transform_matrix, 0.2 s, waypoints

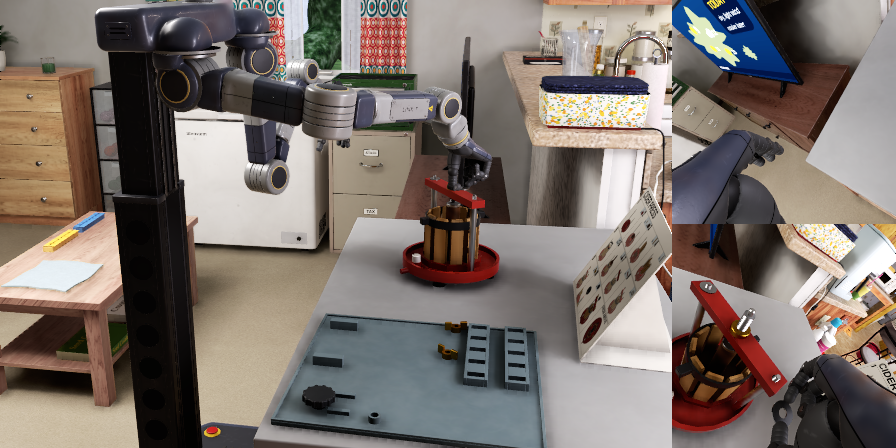R 613 50 251, -1 -1 -100, 60 80 -1, 11, tips 17 28 107, 18 65 108, 6 44 68, -10 41 60, -22 40 55. L 238 450 254, 0 -9 -100, -48 -87 8, 96, tips 15 12 123, 21 -106 124, 4 -106 125, -13 -107 122, -28 -104 102. Base. Camera 629 -1590 715, -18 93 -32, 98 18 -1
right matrix: -0.799 0.601 -0.005 0.613 0.601 0.799 -0.006 0.050 0.000 -0.008 -1.000 0.251; gripper: 0.011; thumb: 0.017 0.028 0.107; index: 0.018 0.065 0.108; middle: 0.006 0.044 0.068; ring: -0.010 0.041 0.060; little: -0.022 0.040 0.055
left matrix: 0.879 -0.477 -0.004 0.238 -0.475 -0.875 -0.094 0.450 0.041 0.085 -0.996 0.254; gripper: 0.096; thumb: 0.015 0.012 0.123; index: 0.021 -0.106 0.124; middle: 0.004 -0.106 0.125; ring: -0.013 -0.107 0.122; little: -0.028 -0.104 0.102
base: 0.000 0.000 0.000

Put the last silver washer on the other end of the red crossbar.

right matrix: -0.799 0.602 0.000 0.632 0.602 0.799 -0.003 0.090 -0.002 -0.002 -1.000 0.248; gripper: 0.009; thumb: 0.016 0.029 0.106; index: 0.018 0.062 0.107; middle: 0.006 0.044 0.067
left matrix: 0.879 -0.477 -0.004 0.238 -0.475 -0.875 -0.095 0.451 0.041 0.086 -0.995 0.254
